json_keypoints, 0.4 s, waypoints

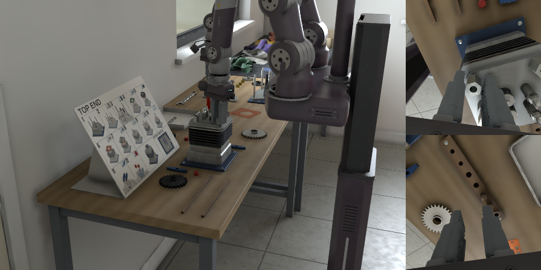R 420 -195 219, 0 1 -100, 91 -41 0, 25. L 299 99 172, -1 1 -100, 89 -46 -1, 24. Base. Camera -159 1514 694, 32 -88 -36, -94 -34 0
{"right": {"points": [420.4, -195.8, 339.4, 399.6, -185.9, 219.5, 440.7, -204.2, 219.3]}, "left": {"points": [299.8, 97.9, 291.5, 318.6, 88.3, 171.4, 279.4, 108.7, 171.7]}, "base": [0.0, 0.0, 0.000]}

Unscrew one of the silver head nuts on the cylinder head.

{"right": {"points": [420.5, -195.3, 339.9, 400.8, -183.3, 220.0, 439.8, -205.6, 219.8]}, "left": {"points": [300.1, 98.4, 291.2, 306.9, 85.5, 171.1, 290.8, 112.2, 171.4]}, "base": [-0.1, 0.0, 0.000]}
